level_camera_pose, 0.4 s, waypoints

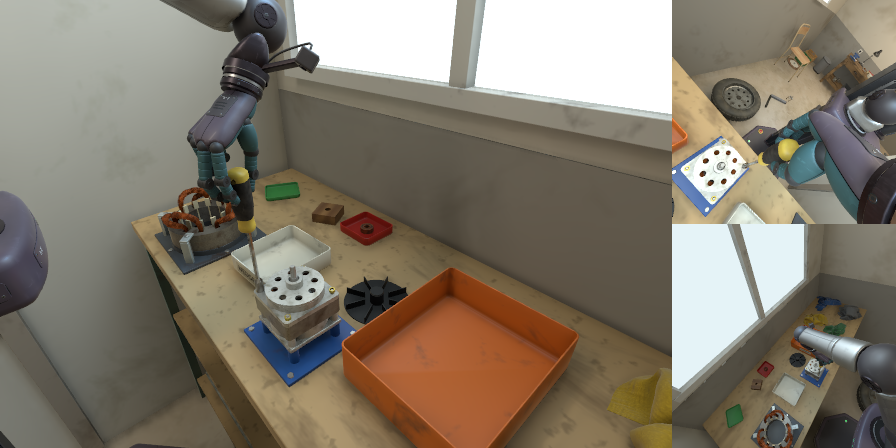R -157 237 504, 1 100 1, -54 1 -84, 24, tips 15 25 124, 24 64 126, 6 64 125, -10 43 56, -22 42 51. Base. Camera 1360, -3 51 86, 100 5 0
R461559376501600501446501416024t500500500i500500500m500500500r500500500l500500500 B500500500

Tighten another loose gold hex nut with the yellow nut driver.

R461559376500600501446501416034t500494500i500507500m500506500l501499501 B500499500
